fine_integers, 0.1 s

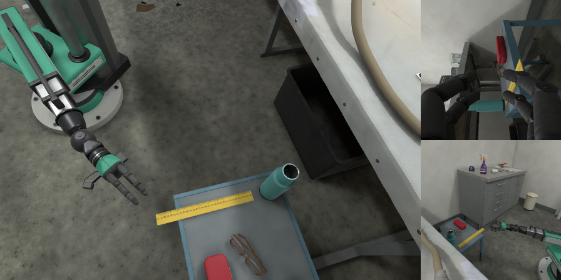R 317 783 497, 19 98 -2, 0 -2 -100, 36, tips 18 -26 146, 18 26 147, -18 26 147, -18 -26 147. Camera 368 1009 1200, -40 -17 -90, -50 86 6
31665,78336,49740,-15833,1525,-1553,3600,1842,-2623,14634,1842,2577,14681,-1842,2578,14681,-1842,-2578,14682

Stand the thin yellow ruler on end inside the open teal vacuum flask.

31665,78337,47362,-15652,1508,-1555,3610,1842,-2661,14682,1842,2611,14689,-1842,2611,14689,-1842,-2611,14689
